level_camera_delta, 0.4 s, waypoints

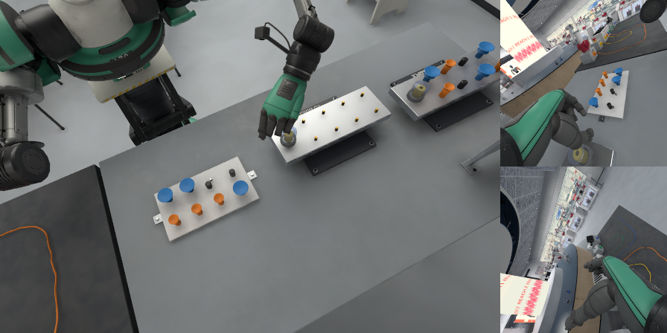R -655 172 94, 24 -10 -96, -91 32 -26, 96, tips 15 -12 123, 21 106 124, 4 106 125, -13 107 122, -28 104 102. L 1 534 357, -22 97 -14, 40 22 89, 15, tips 15 -25 124, 16 -68 125, 6 -44 74, -10 -40 66, -22 -39 60. Base. Camera 665, -7 90 44, 100 8 0

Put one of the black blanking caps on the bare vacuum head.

R500500500 L468507494495451519501t500500500i500500500m499500500r500500500l500500499
